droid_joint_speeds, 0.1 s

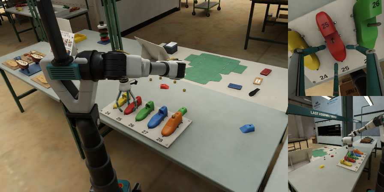R joints 58 43 -83 108 -112 87 56, 367 -114 33, -10 -2 -99, -98 -14 10, 82, tips 0 -48 200, 41 24 200, -40 24 199. Torso joints 494. Base. Camera -789 -514 954, 80 19 -57, 17 -98 -10

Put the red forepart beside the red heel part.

[0.23, 0.07, 0.12, 0.15, 0.25, 0.23, -0.15, 0.55, 0.000, 0.031, 0.000, -0.018, -0.007, 0.000, 0.024, -0.021, 0.010, 0.000, 0.000, 0.000, 0.00]
